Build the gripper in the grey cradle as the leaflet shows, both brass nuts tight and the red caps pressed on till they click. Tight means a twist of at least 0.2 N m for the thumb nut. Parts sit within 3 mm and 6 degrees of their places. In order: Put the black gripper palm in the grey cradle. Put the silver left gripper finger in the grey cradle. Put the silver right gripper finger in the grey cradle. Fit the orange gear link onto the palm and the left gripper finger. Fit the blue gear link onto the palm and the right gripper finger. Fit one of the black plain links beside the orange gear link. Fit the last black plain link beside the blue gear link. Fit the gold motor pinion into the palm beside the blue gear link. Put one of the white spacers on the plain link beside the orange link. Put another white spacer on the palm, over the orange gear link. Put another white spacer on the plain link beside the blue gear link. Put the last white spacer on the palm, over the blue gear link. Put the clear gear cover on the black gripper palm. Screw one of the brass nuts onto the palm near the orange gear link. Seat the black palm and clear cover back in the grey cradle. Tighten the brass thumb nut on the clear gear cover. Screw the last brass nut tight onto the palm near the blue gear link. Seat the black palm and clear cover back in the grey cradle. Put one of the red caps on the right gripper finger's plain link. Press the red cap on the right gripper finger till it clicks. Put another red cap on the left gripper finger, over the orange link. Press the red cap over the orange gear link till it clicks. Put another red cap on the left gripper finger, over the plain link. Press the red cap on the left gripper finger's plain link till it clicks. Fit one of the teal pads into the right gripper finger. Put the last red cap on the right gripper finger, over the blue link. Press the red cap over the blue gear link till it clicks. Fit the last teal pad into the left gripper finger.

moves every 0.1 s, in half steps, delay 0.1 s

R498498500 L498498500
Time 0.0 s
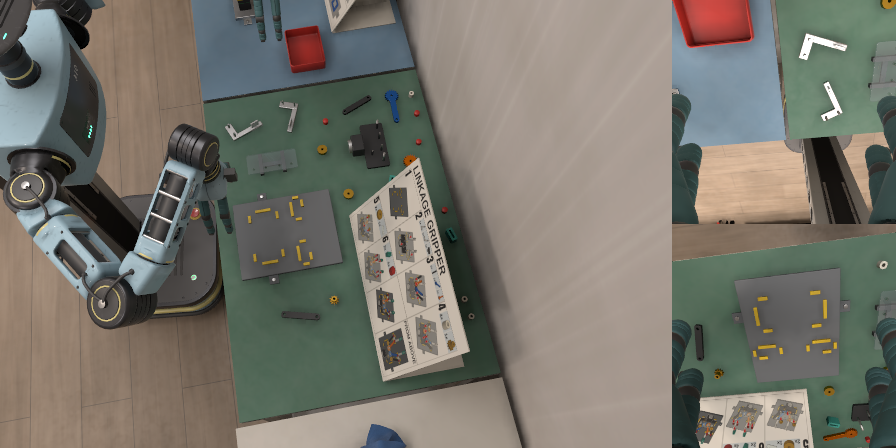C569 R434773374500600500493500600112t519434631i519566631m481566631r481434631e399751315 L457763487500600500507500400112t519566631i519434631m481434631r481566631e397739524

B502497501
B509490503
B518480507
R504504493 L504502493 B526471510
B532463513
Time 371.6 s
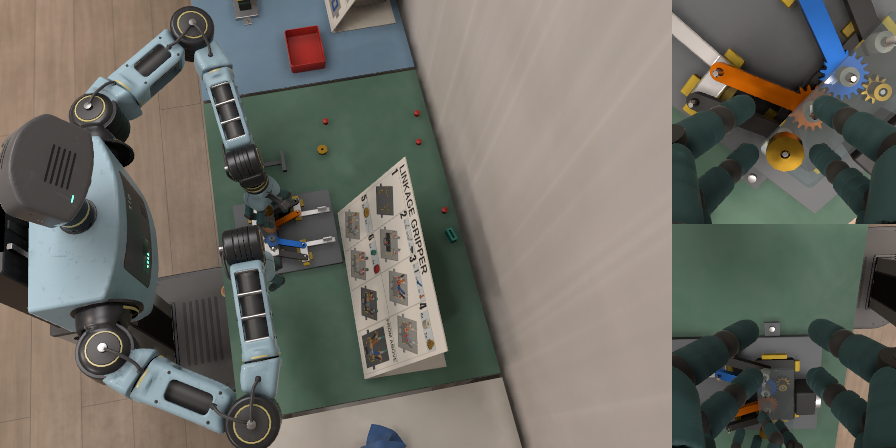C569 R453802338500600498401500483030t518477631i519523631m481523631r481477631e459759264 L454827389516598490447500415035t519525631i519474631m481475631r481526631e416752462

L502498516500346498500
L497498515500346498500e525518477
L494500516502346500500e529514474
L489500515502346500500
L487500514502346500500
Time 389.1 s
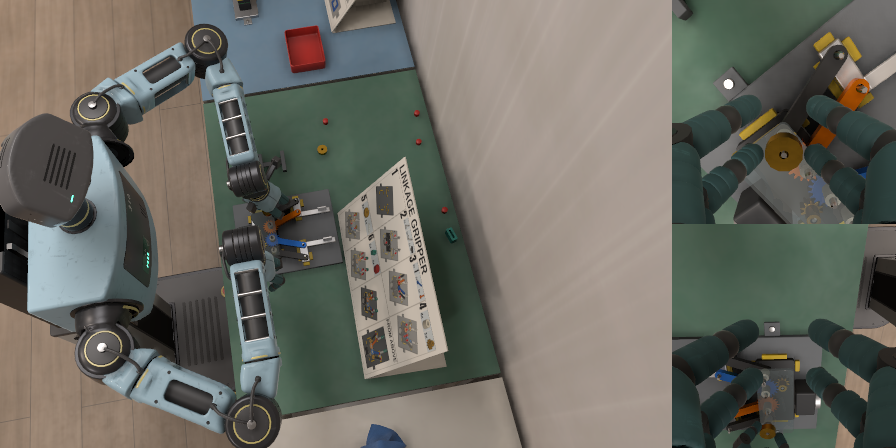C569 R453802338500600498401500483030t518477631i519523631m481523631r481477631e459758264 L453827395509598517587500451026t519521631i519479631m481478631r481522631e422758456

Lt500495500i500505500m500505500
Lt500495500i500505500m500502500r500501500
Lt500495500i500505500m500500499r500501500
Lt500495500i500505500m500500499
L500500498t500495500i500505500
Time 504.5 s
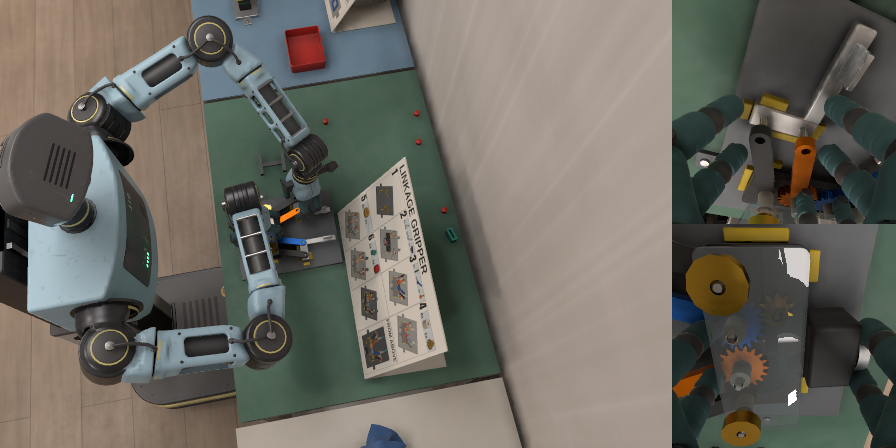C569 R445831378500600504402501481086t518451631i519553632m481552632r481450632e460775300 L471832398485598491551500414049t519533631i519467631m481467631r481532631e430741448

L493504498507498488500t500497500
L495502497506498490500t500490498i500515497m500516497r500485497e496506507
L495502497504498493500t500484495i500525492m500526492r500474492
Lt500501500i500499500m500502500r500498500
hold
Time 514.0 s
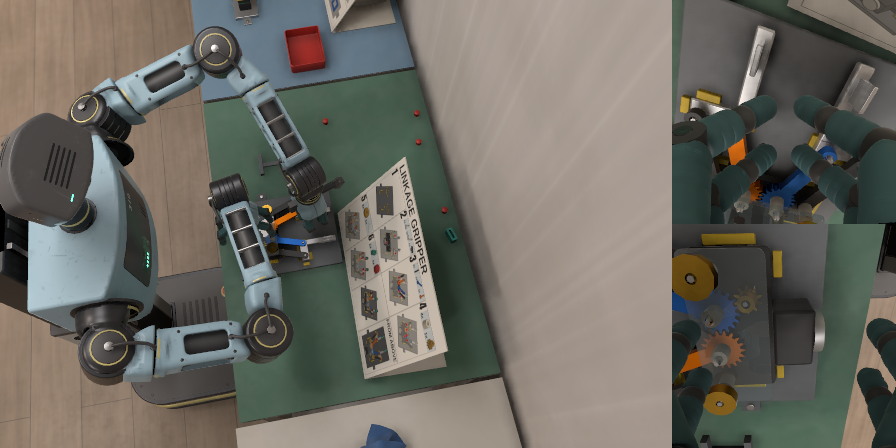C569 R440824376500600500402500482103t519440631i519559631m481560631r481441631e460773303 L478827386498600499548500412009t519513631i519488630m481487630r481513630e435739439

R476508496 L502522493
R481508497 L501520496
R485508497 L498522499
R491508498 L498522499
R495508497 L498520499
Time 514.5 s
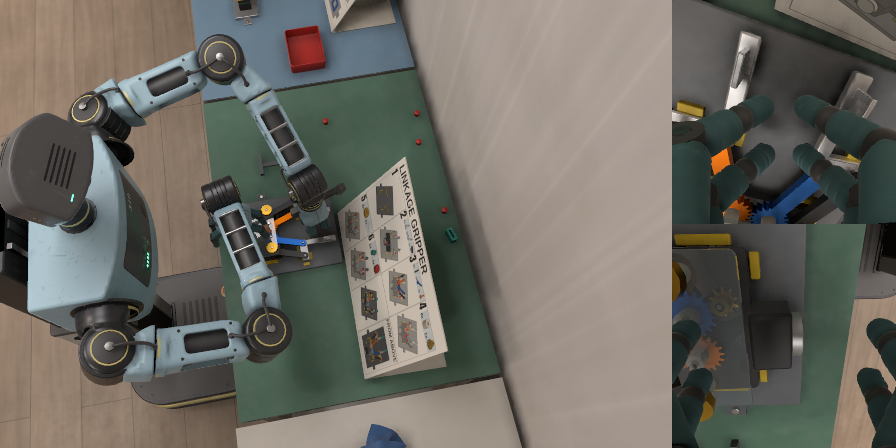C569 R435826376500600500402500483103t519440631i519559631m481560631r481441631e460774303 L479832384500600500548500412011t519514631i519486631m481486631r481514631e437741437

R498508499 L498518499
R498508499 L498514499
L498510500
R498504499 L498506500
hold
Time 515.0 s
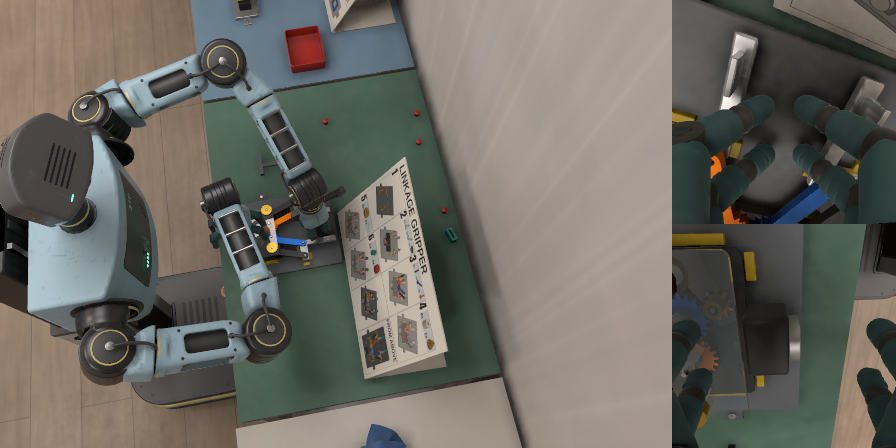C569 R435828376500600500402500482103t519440631i519559631m481560631r481441631e459775303 L479836384500600500548500412011t519514631i519486631m481486631r481514631e437743436

hold
R498500499
hold
hold
L499500496
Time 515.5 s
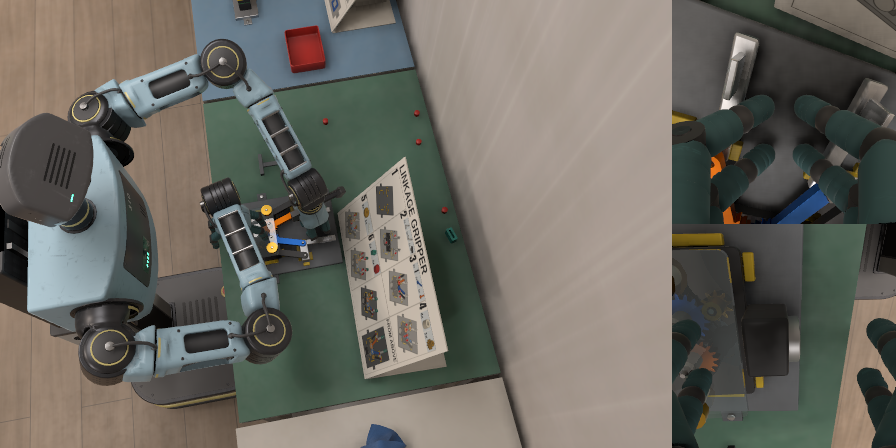C569 R435828375500600500402500482103t519440631i519559631m481560631r481441631e459775303 L479836384500600500548500412011t519514631i519486631m481486631r481514631e437743436

L499500494
L500500492
L500498490
hold
L498498492
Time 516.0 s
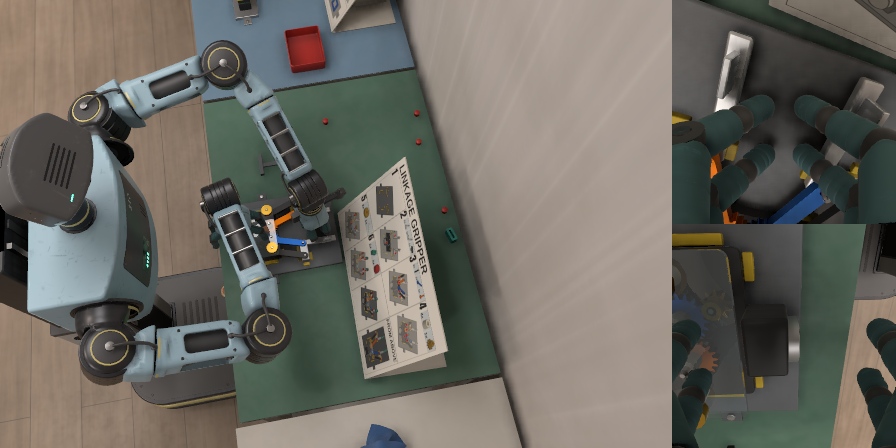C569 R435828375500600500402500482103t519440631i519559631m481560631r481441631e459775303 L479836383500600500548500412011t519514631i519486631m481486631r481514631e437744435

L498500492
L498500492
L498500492
L498500492r500503501
L498500492
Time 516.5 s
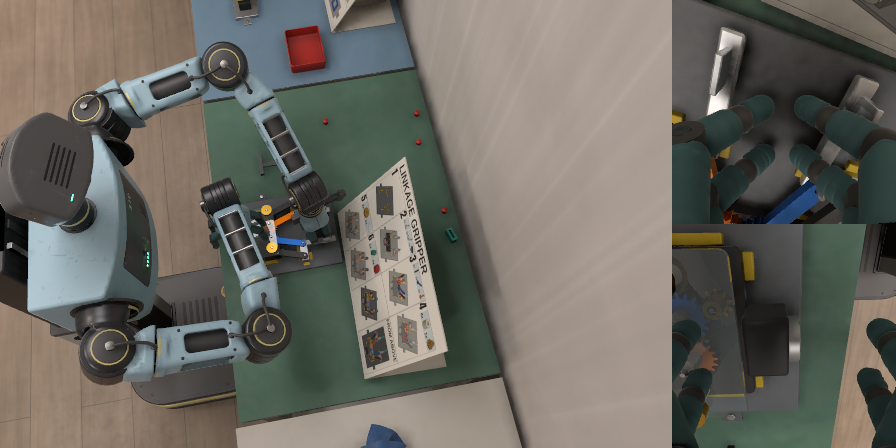C569 R435828376500600500402500482103t519440631i519559631m481560631r481441631e459775303 L479836383500600500548500412011t519514631i519486631m481486631r481512630e438744435

L498500492r500505501
Lr500506502
Lr500507502
Lr500508503
Lr500509503
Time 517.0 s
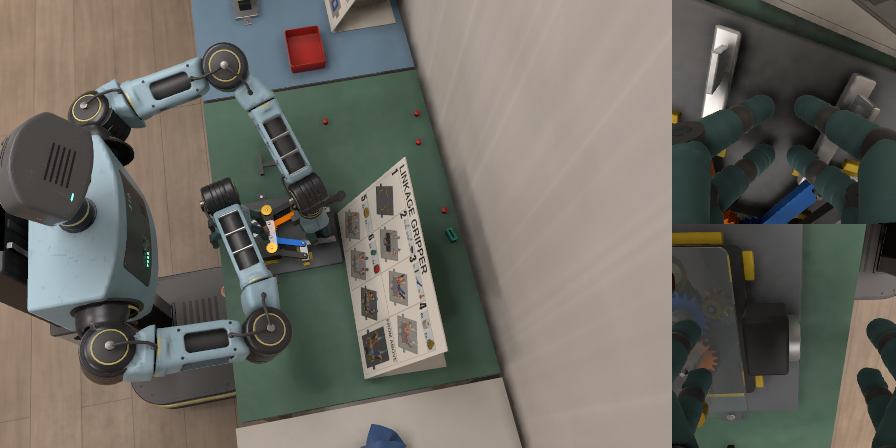C569 R435828376500600500402500482103t519440631i519559631m481560631r481441631e459775303 L479836382500600500548500412011t519514631i519486631m481486631r481510629e438744434

Lr500510503
Lr500511503
hold
Lr500512503
hold
Lr500513504
R499500496 Lr500514504
hold
Lr500515504
hold
R499500496 Lr500515504
Lr500516504
hold
Lr500517504
hold
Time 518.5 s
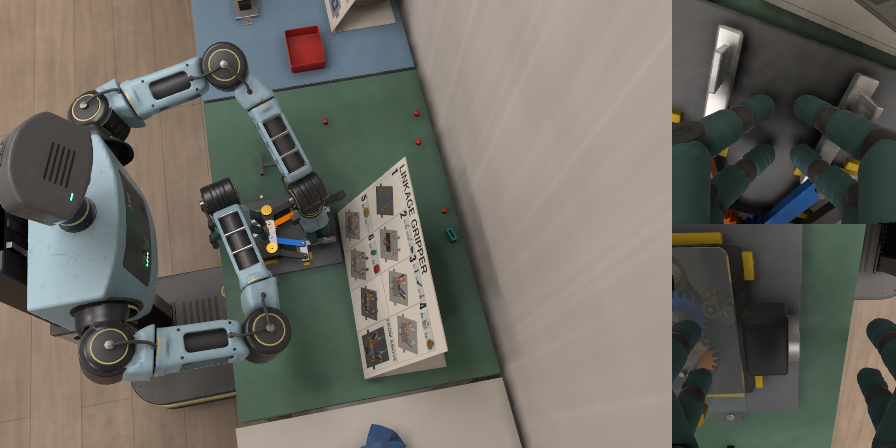C569 R435828376500600500402500482103t519440631i519559631m481560631r481441631e459775303 L479836382500600500548500412011t519514631i519486631m481486631r481512631e438744434

hold
R499502496 Lr500518503
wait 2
R500502498 L500500492r500518504
L500500490r500518504
Lr500519504
R499502496 L499500488
hold
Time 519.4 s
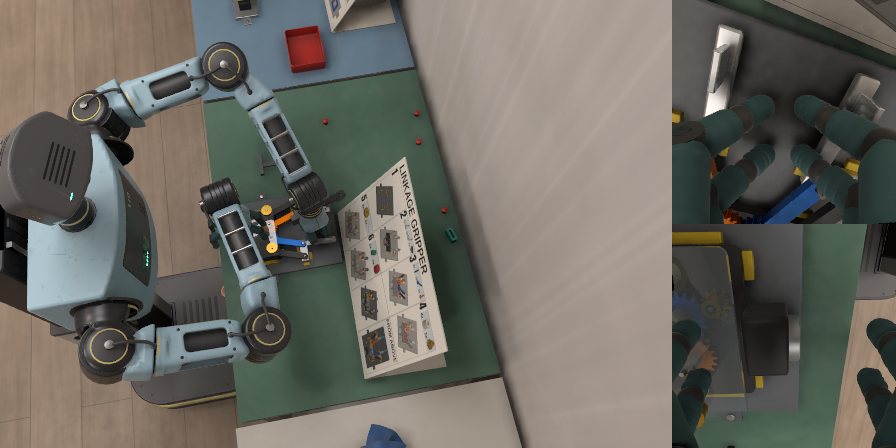C569 R435828376501600500402501483103t519440631i519559631m481560631r481440631e459775303 L479836382500600500548500412011t519514631i519486631m481486631r481512630e438744434

Lr500520504
L500502490
L500502492
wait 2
R499492496 L499498496t500506500i500494500m500494500r500524502
R501482496 L498492500r500525502
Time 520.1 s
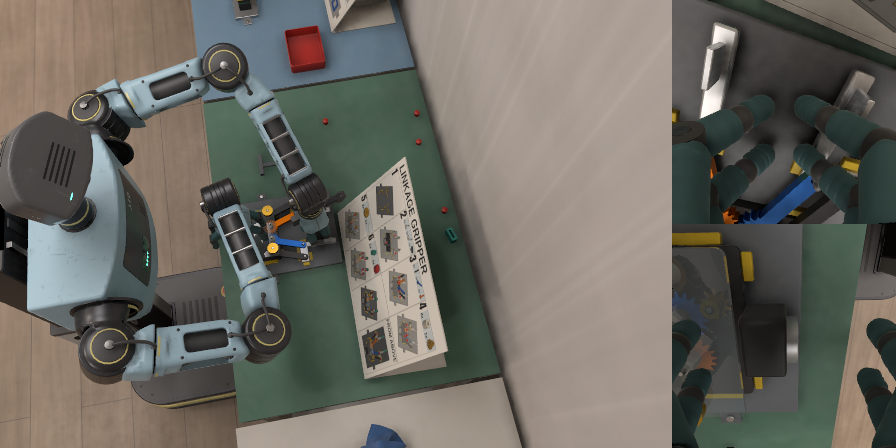C569 R435828376500600500402500482103t519440631i519559631m481560631r481440631e459775303 L479836381500600500547500412011t519514631i519486631m481486631r481514631e438744434

R503468495 L499480504r500526502
R504458493 L499470506r500524502
R511452485 L501458506501504498500
R516452473502498500500 L501452512503510495500r500492499
R529456450 L504456540504522491500r500483498e480464528
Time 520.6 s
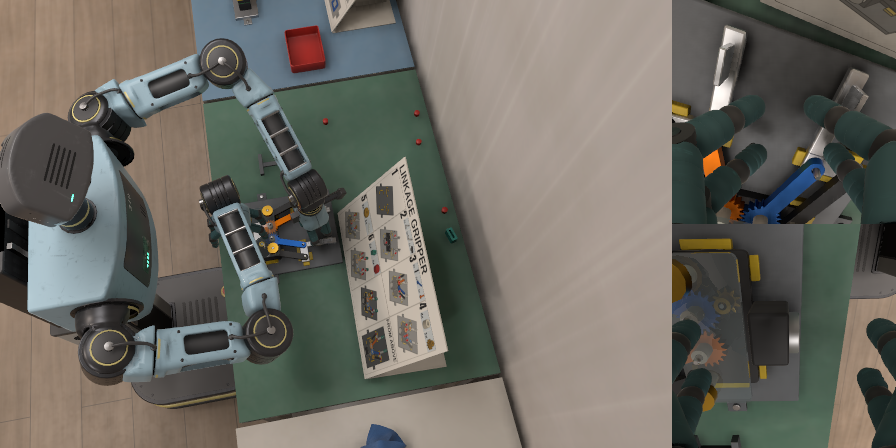C569 R435824375500600501402500482103t519440631i519559631m481560631r481440631e460773302 L479833382500600500547500412023t519520631i519480631m481480631r481536633e437742435

R541460422504496501500 L505470573505532486500r500483498e467468549
R552464395507494502500 L512482615508542482500r500489498
R560466374509492502500 L514490643507548480500r500495499
R559466364509492502500 L517494661506552476500e412516612
R555464361509492502500 L517494669504554476500r500499500e401528611
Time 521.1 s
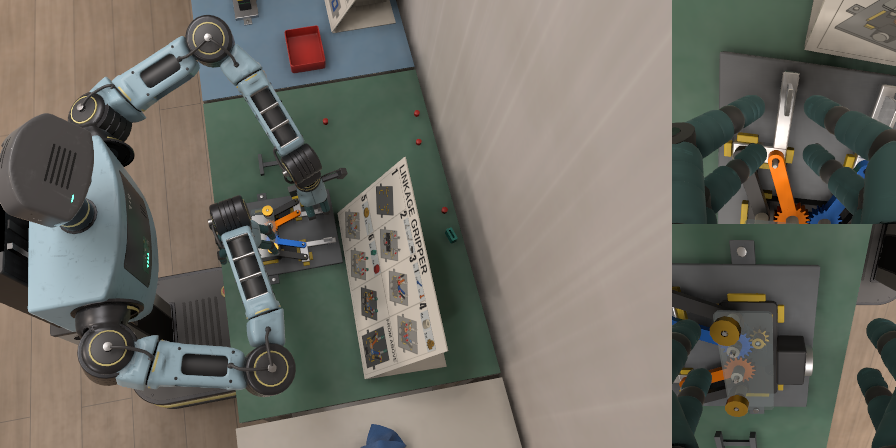C569 R443815362499600504402500480103t519440631i519559631m481560631r481440631e462769283 L481826395509600502530499405023t519520631i519480631m481480631r481521631e430736447

R553458355509490502500 L516496675504554474500e390542605
R552454349511490503500 L517496677502554475500e388542589
R550452344511490503500 L517500679500554475500
R548452342511490503500 L516502675500554473500
R541456346511490503500 L513502664498552474500
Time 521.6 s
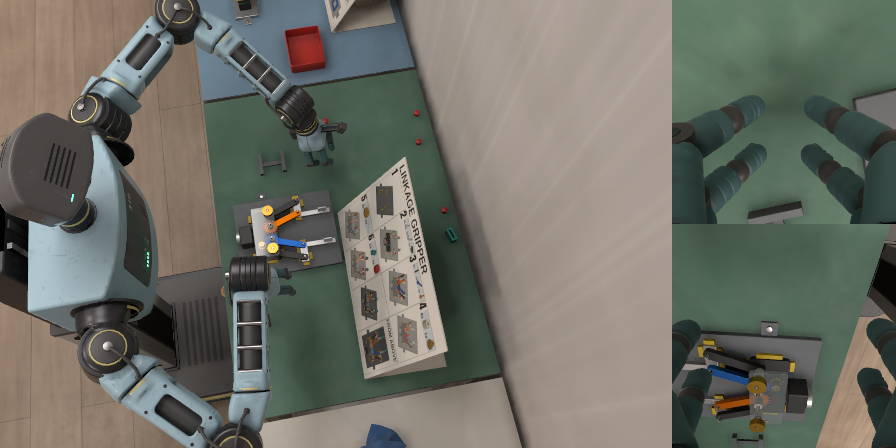C569 R455806331497599513404500473103t519440631i519559631m481560631r481440631e449762249 L486825432527596496490498401023t519520631i519480631m481480631r481520631e408743467

R534462352511492503500 L513500645496548476500
R526466354509492504500 L509498611497540480500
R518472356509494504500 L506498577499530486500
R511476359509494504500 L505498544500518490500
R503478370507496502500
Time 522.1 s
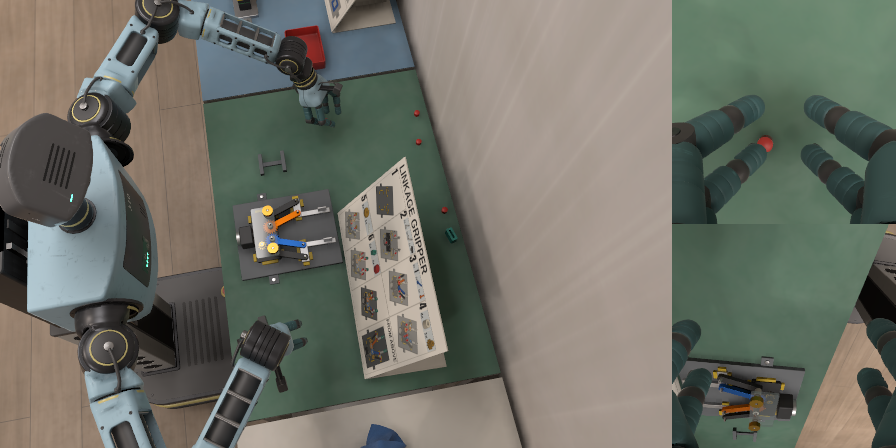C569 R462799305494598520405500468103t519440631i519559631m481560631r481440631e423752228 L489826457537592484462499408023t519520631i519480631m481480631r481520631e397749472

R501482393504496501500 L499498506
R497488420504498501500
R498492451
R498496474
hold
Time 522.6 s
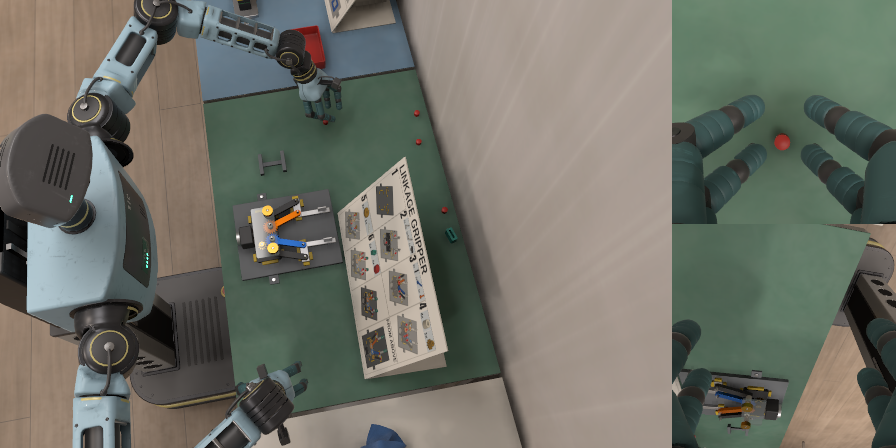C569 R462796283492596525406501465103t519440631i519559631m481560631r481440631e405745223 L489825461539590481456500410023t519520631i519480631m481480631r481520631e396749473

hold
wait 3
R498500500
R499500502
R497500503
hold
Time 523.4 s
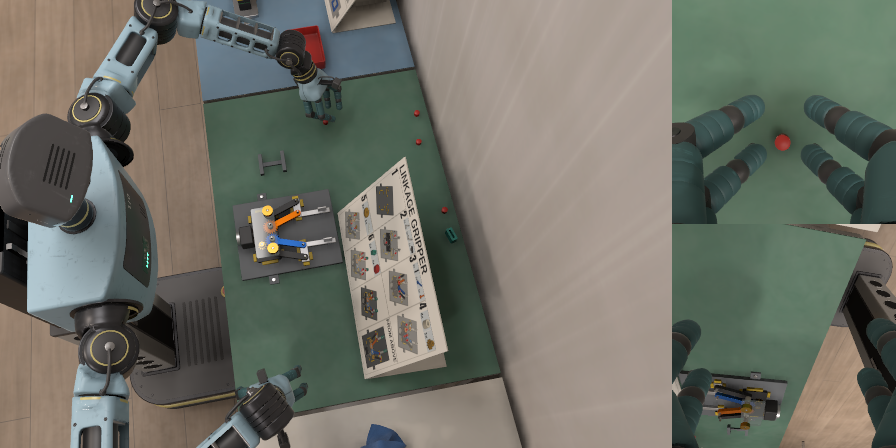C569 R462796281491596525406500465103t519440631i519559631m481560631r481440631e405745223 L490826461539590482456500410023t519520631i519480631m481480631r481520631e396749473

hold
hold
L498508500
L499518502
L499532502500500502500
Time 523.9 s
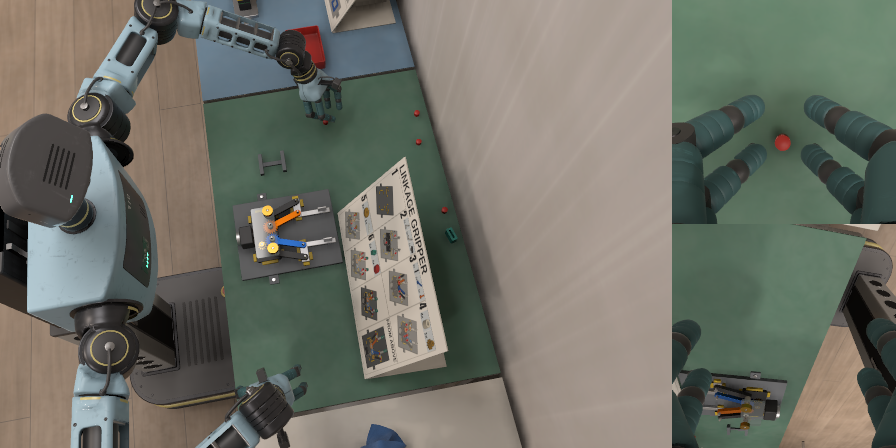C569 R462796281491596525406500465103t519440631i519559631m481560631r481440631e405745223 L490826461539590482456500410023t519520631i519480631m481480631r481520631e396749473

L497542503
L496544501
L498540500
L498532499
L498526499
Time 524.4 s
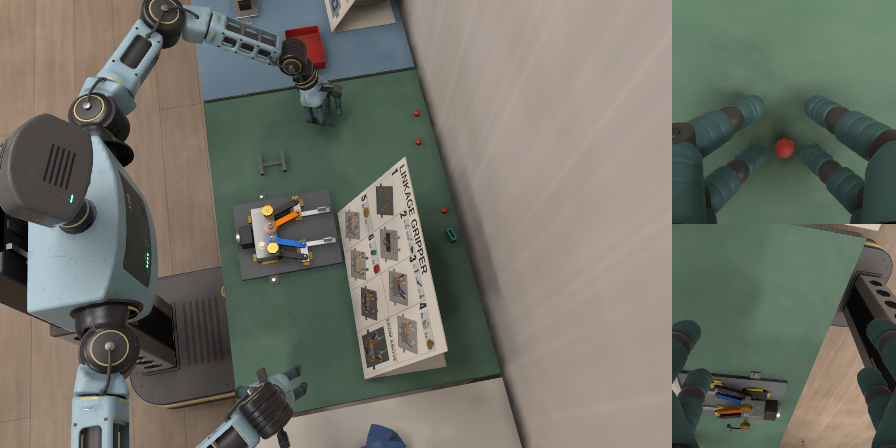C569 R462796281491596525406500465103t519440631i519559631m481560631r481440631e405745223 L490834461538591482456500410023t519520631i519480631m481480631r481520631e399752472

L498518500
L498514500
hold
hold
hold
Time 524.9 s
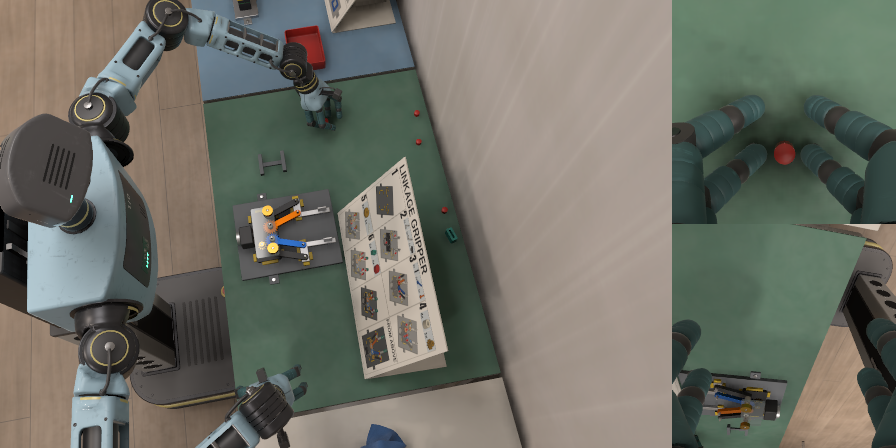C569 R462796281491596525406501465103t519440631i519559631m481560631r481440631e405745223 L489837461538591482456500410023t519520631i519480631m481480631r481520631e400753471

Lt500495500i500504500m500504500r500496500
L498502500
Lt500495500i500504500m500504500r500496500
Lt500495500i500504500m500504500r500496500
Lt500496500i500504500m500504500r500496500
Li500504500m500504500r500496500
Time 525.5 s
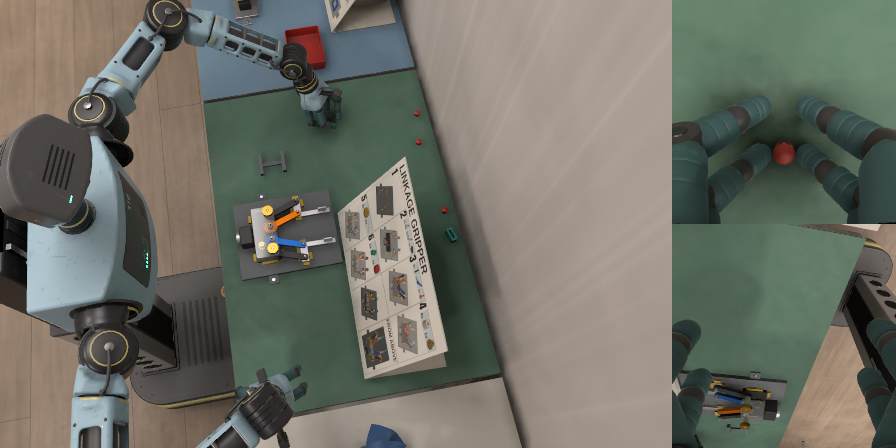C569 R462796281491596525406501465103t519440631i519559631m481560631r481440631e405745223 L489837461538591482456500410014t519515631i519484631m481483631r481517631e400753471

Li500503500m500504500r500496500
Li500501499m500502499r500498499
L500504500m500501499
hold
L498502500
L498492500
L497478497
L497452480e489474507
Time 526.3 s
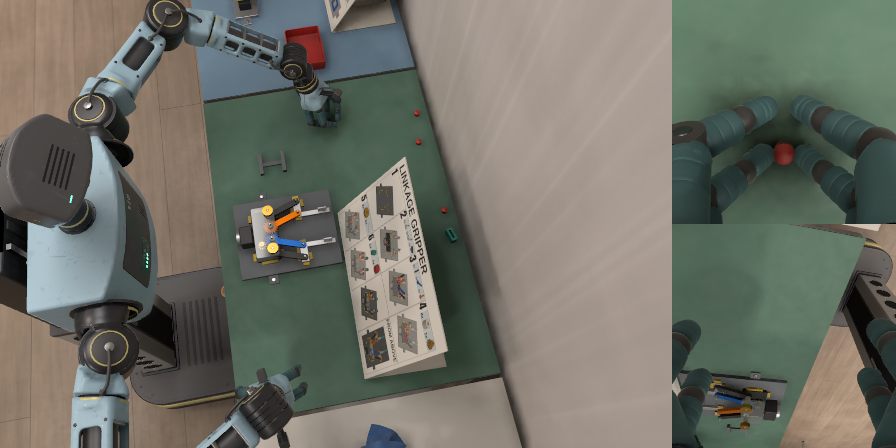C569 R462796281491596525406500465103t519440631i519559631m481560631r481440631e405745223 L489837461538591482456500410007t519511631i519488630m481486630r481515630e400753471

L494432458
L488432425
L484444393
L483464362
L480482342
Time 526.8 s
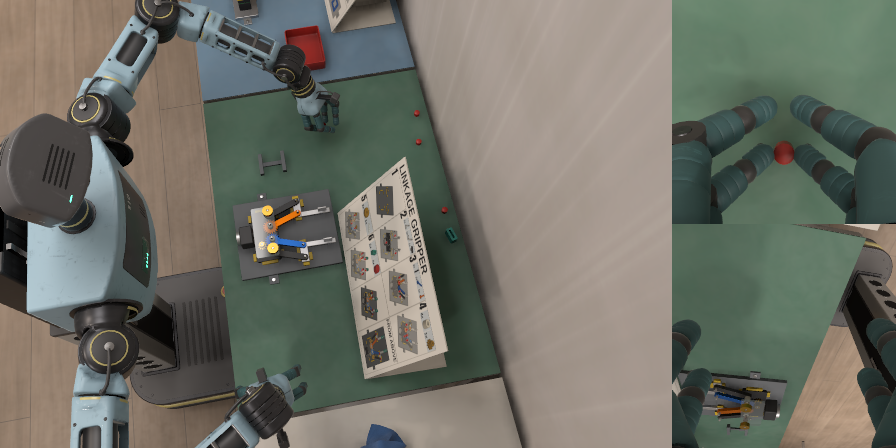C569 R462796281491596525406500465103t519440631i519559631m481560631r481440631e405745223 L488826449538591482457501410007t519511631i519488630m481486630r481515630e397748472

L477492331e547484480
L476496325e559480473
L475498323
L475498323
L475500323
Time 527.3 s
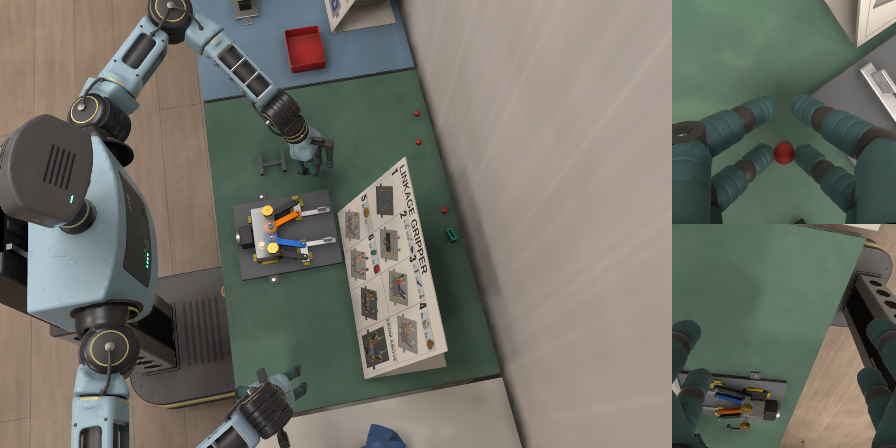C569 R462796281491596525406500465103t519440631i519559631m481560631r481440631e405745223 L485825419538591483457501410007t519511631i519488630m481486630r481515630e406745468

L476500325
L476498325e597502419
L474498327498500499500e595504409
Re504506499 L475498339e586506405
L478500359e572512408
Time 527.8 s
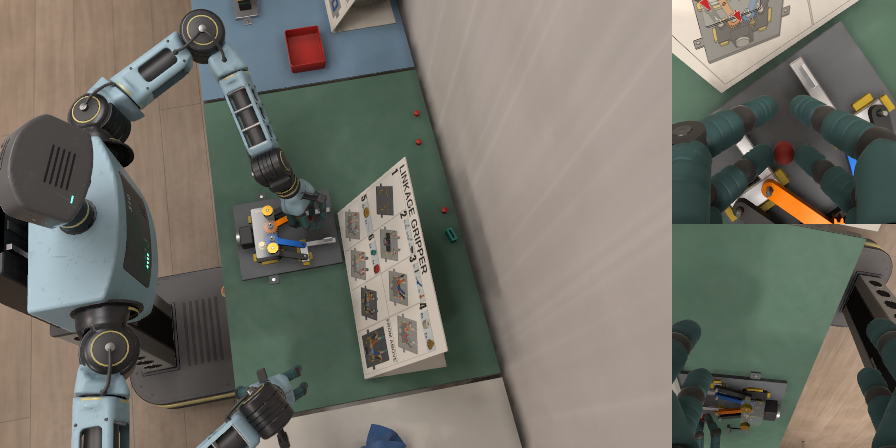C569 R462796281491596525406500465103t519440631i519559631m481560631r481440631e405745223 L480825381538591483457501410007t519511631i519488630m481486630r481515630e425744455

L482504393e553512423
L488508427
L492506461
L493504481
hold
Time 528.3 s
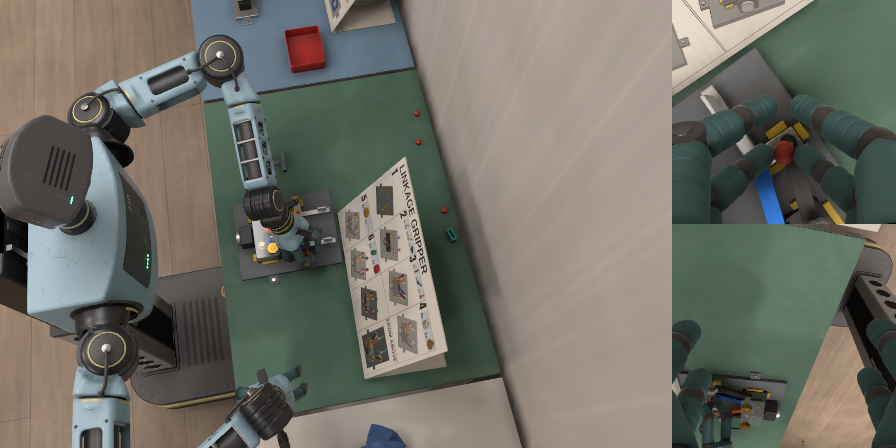C569 R462796281491596525406500465103t519440631i519559631m481560631r481440631e405746223 L478826363538591482457501410007t519511631i519488630m481486630r481515630e435746440

L498500499
hold
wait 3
L497498505
hold
L497498505
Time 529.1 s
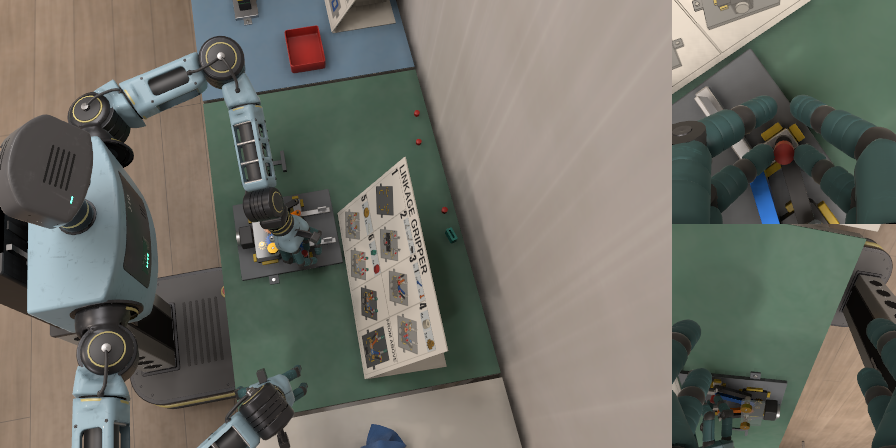C569 R462796281491596525406500465103t519440631i519559631m481560631r481440631e405746223 L478826362538591482457500410007t519511631i519488630m481486630r481515630e436747440

hold
hold
hold
L498504500
L500508498
L500510498
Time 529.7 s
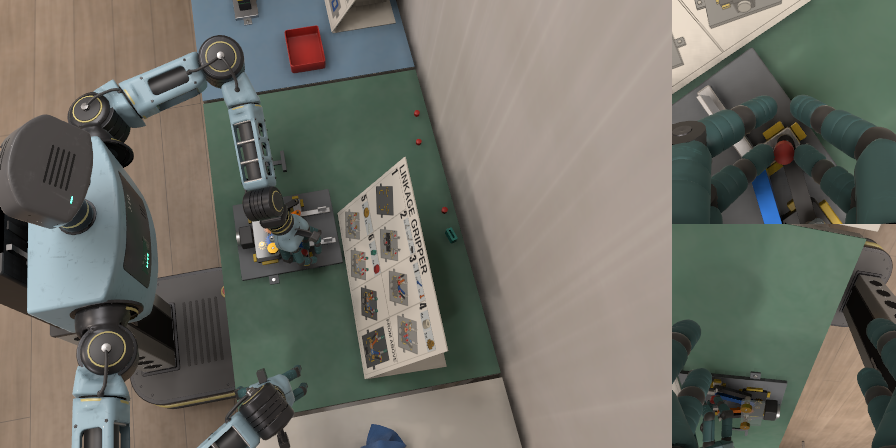C569 R462796281491596525406500465103t519440631i519559631m481560631r481440631e405746223 L478826362538591482457500410007t519511631i519488630m481486630r481515630e435747440

L500508498
L498506500
L498506500
L497506503
hold
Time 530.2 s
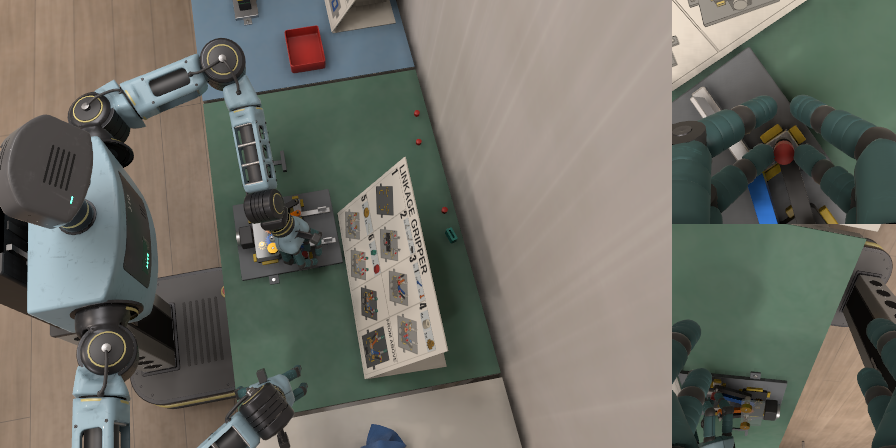C569 R462796281491596525406501465103t519440631i519559631m481560631r481440631e405746223 L478828362538591482456500410007t519511631i519488630m481486630r481515630e436748439

L497504503
L498502500
hold
hold
hold
L497502503
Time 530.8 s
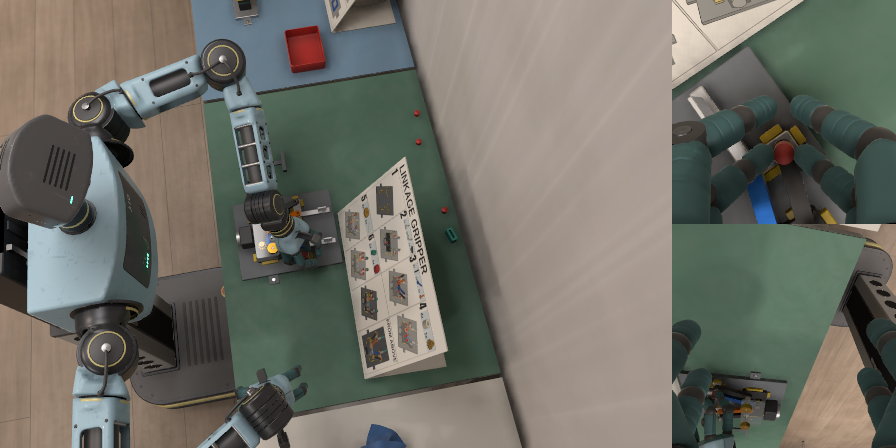C569 R462796281491596525406500465103t519440631i519559631m481560631r481440631e405746223 L478829362538591482456500410007t519511631i519488630m481486630r481515630e436748439

L497506503
L498508500
L498508500
hold
hold
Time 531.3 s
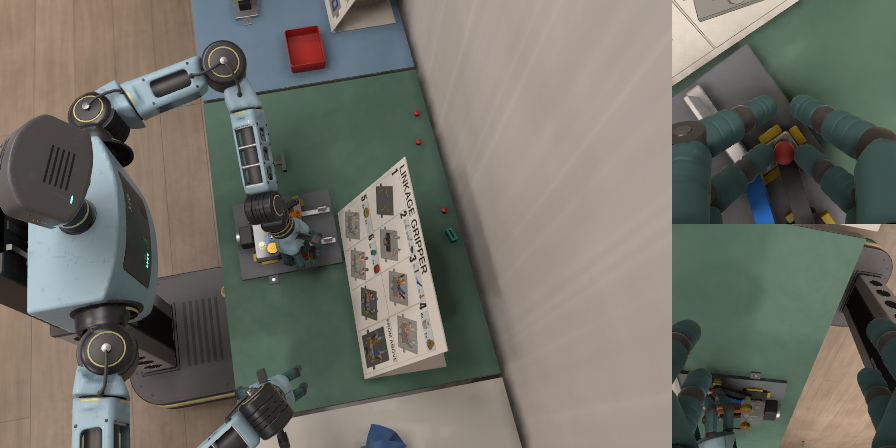C569 R462796281491596525406500465103t519440631i519559631m481560631r481440631e405746223 L478830362538591482456500410007t519511631i519488630m481486630r481515630e436749439

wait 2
Lr500499500
Lt500503500i500497501m500499500r500501500
Lt500506500i500494501m500497501r500503501
Lt500507500i500494501m500496501r500503501
hold
